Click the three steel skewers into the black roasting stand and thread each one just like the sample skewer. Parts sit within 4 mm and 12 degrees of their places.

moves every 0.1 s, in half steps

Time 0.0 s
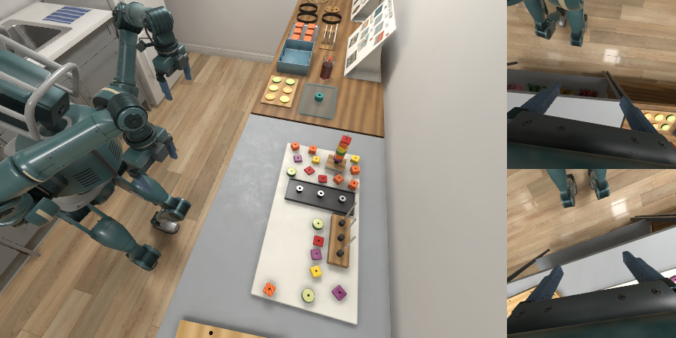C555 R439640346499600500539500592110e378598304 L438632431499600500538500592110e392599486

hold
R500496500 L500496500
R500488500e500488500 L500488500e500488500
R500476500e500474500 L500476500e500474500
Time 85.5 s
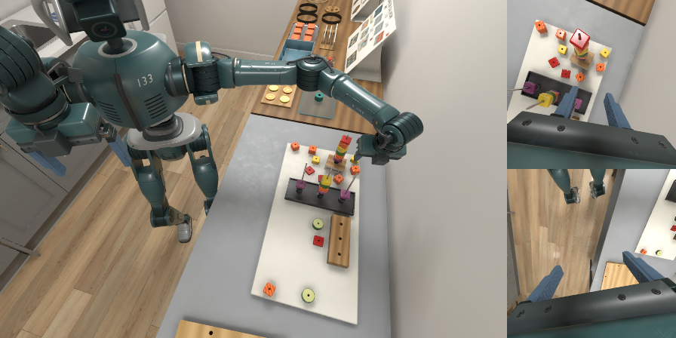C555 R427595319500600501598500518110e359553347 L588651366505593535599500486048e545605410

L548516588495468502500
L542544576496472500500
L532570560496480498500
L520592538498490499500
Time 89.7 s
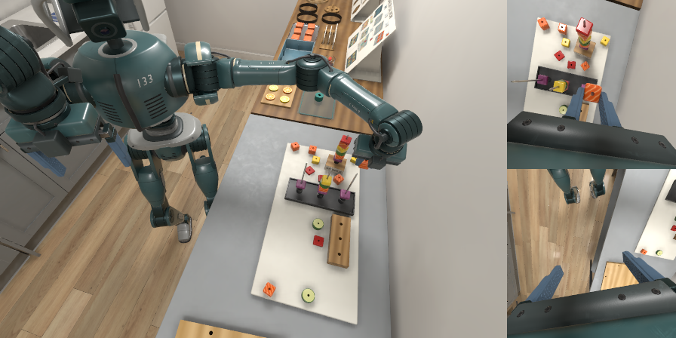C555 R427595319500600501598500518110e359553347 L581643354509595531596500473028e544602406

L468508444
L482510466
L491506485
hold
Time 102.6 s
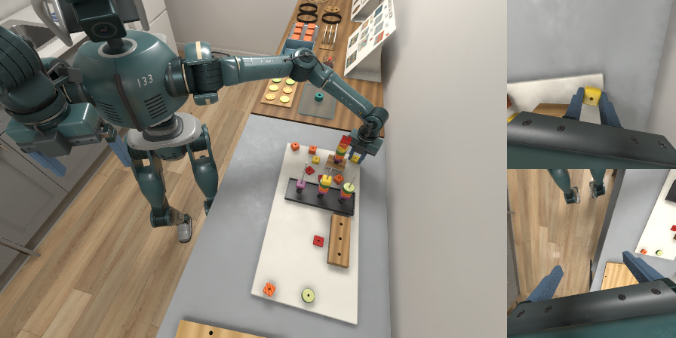C555 R427595319500600501598500518110e359553347 L602694399500600501583500444027e543617439

L500446500500514500500
L500422500500526500500
L498408499500532500500
L497406497500536500500
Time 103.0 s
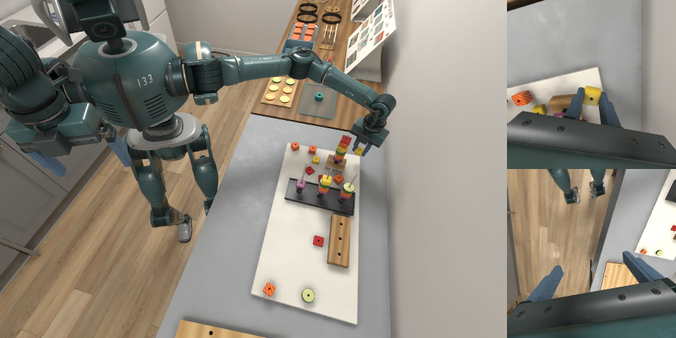C555 R427595319500600501598500518110e359553347 L602680399500600500573500432027e541617443

L496410494502538501500
L494414489502538501500
L488420477500538500500
L482428468500538500500
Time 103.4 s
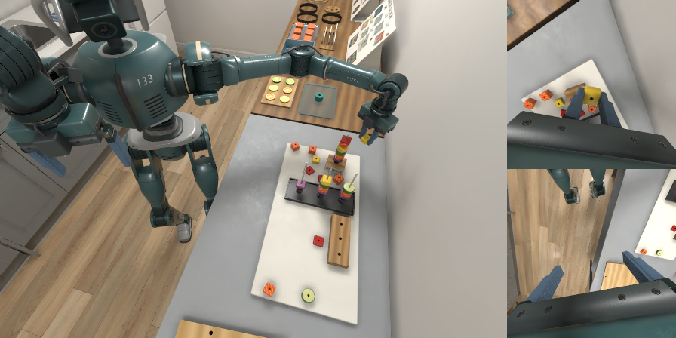C555 R427595319500600501598500518110e359553347 L600662396500600500552500415027e542615443

L473440457500538500500
L469448447500538500500
L465458441500538500500
L463466435502538501500
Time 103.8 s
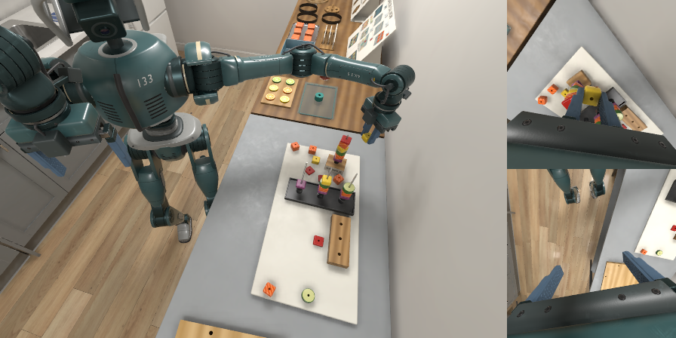C555 R427595319500600501598500518110e359553347 L594650386500600500527500404027e543613438

L462474434502538501500
L460478429500538500500
L459480426498538499500
L455482425499538502500
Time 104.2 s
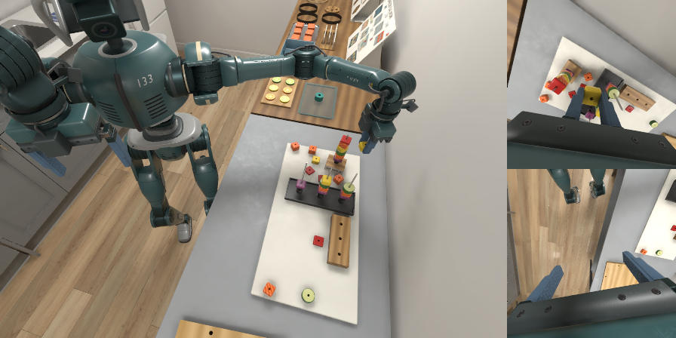C555 R427595319500600501598500518110e359553347 L586645371500600501499501400027e545610431

L454490422500536500500
L456500423500534500500
L464512438500528500500
L475518458499518502500
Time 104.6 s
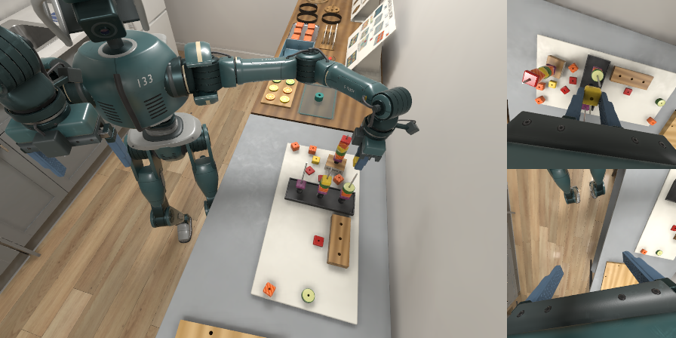C555 R427595318500600501598500518110e359553347 L578645356500600501475501403027e545607422

L489514482499508502500
hold
L500500500
hold
L502500501
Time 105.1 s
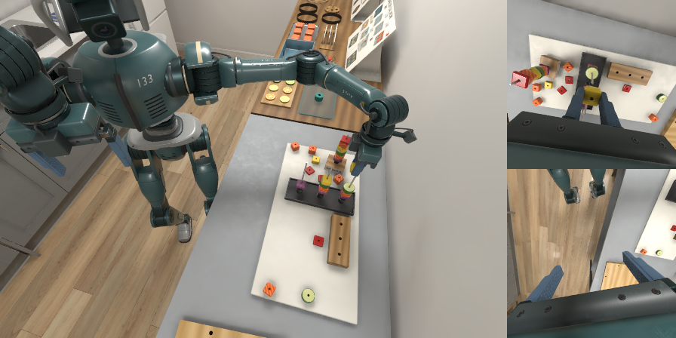C555 R427595319500600501598500518110e359553347 L576647354500600501472501404027e545607420

L510502498499500497500
L517504497
L514508498
L507514499
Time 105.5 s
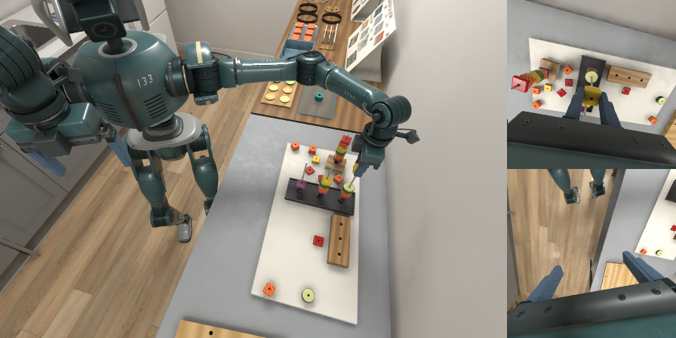C555 R427595319500600501598500518110e359553347 L578648353501600501472501404027e545607419

L503518499
L500520500
L500526500
L500534500
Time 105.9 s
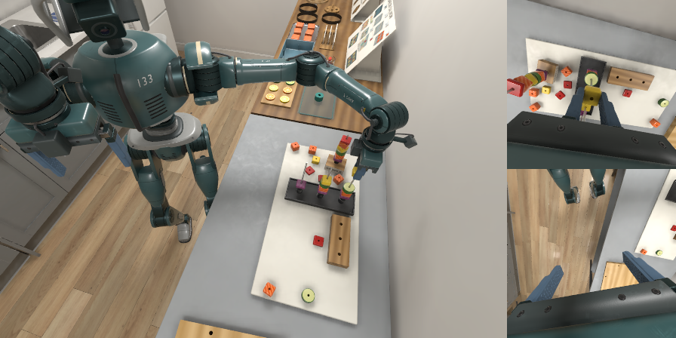C555 R427595319500600501598500518110e359553347 L579652353501600501472501404027e545608420

L500546500
L500556500
L500564500
L500562500
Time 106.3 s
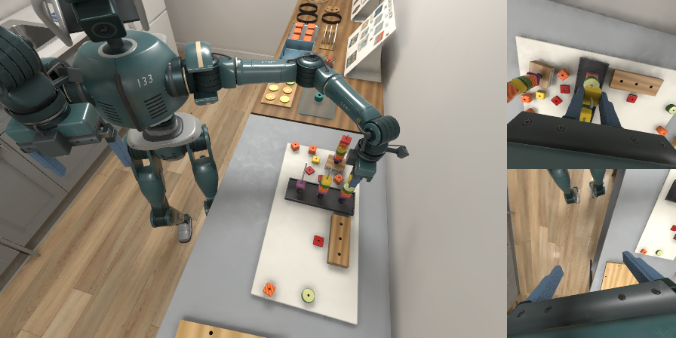C555 R427595319500600501598500518110e359553347 L579662353501600501472501404027e545609421

L500544500
L500522500500500500519
hold
hold
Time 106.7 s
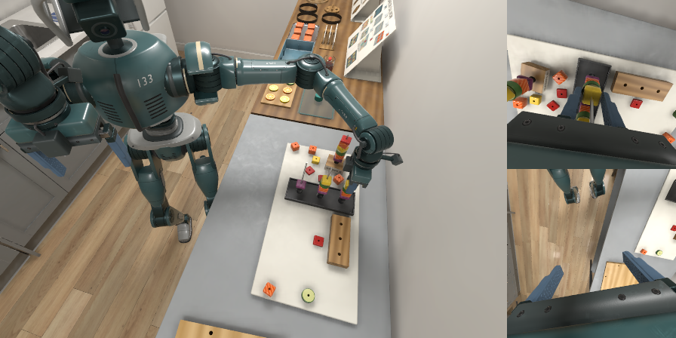C555 R427595319500600501598500518110e359553347 L579670353501600501472501404041e545610420

L500500500
hold
hold
L489476504499500497500
L478454514498500495500
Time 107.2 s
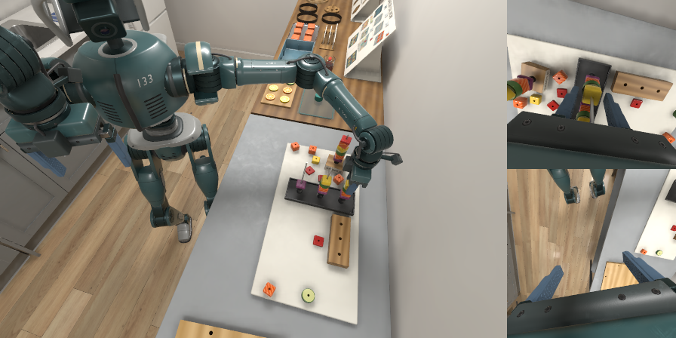C555 R427595318500600501598500518110e359553347 L578668353501600501472501404046e545610421

L470452543497502492500
L467472573498502490500
L470496592496502489500
L473514600496502489495e469520613
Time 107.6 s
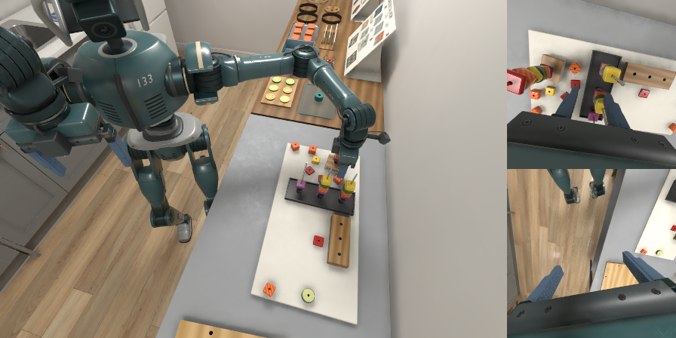C555 R427595319500600501598500518110e359553347 L572662366508600498470501404046e543611439

L474524602497502488500e460524609
L474528602497502488500e450526607
L475532600497502488500
L476536601497504488500
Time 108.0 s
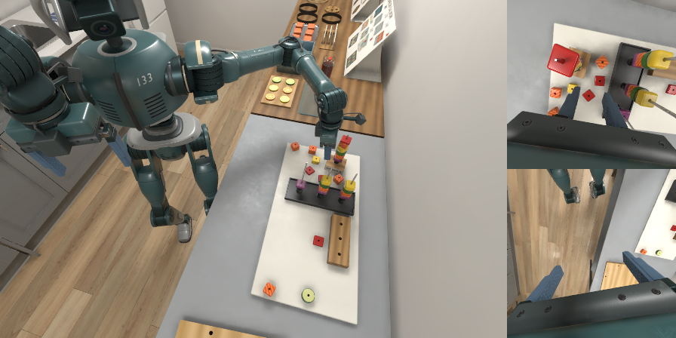C555 R427595319500600501598500518110e359552346 L566667387518598495469501405041e532616462

L479538600496504489500
L480542594496502489500e419508588
L481556581496502489500e423516568
L485566561498502490500
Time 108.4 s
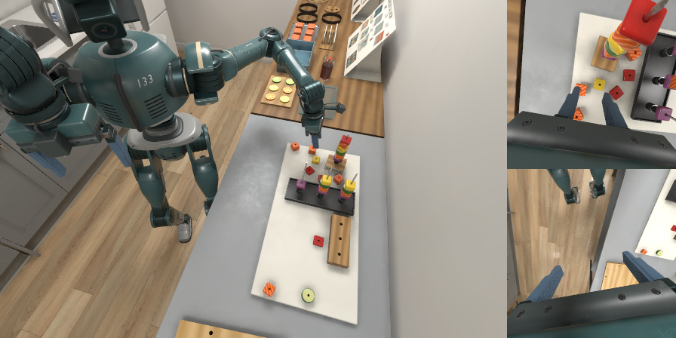C555 R427595319500600501598500518110e359553347 L562676407526596492467501406041e516618480

L491562535497502492500
L496550514e490496508
L499528502499500497500e503492499
hold
